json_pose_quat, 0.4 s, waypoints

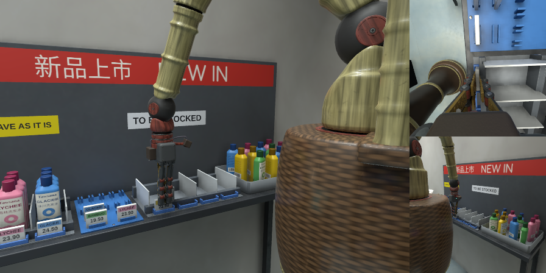R 544 86 46, 0 0 -100, 91 -41 0, 8. Base. Camera -35 662 368, 58 -80 -16, -81 -59 0
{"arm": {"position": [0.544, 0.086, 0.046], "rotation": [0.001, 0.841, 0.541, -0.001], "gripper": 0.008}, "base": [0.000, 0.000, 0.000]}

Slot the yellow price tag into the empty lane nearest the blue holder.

{"arm": {"rotation": [0.002, 0.842, 0.539, -0.002], "gripper": 0.022}, "base": [0.000, -0.001, 0.000]}
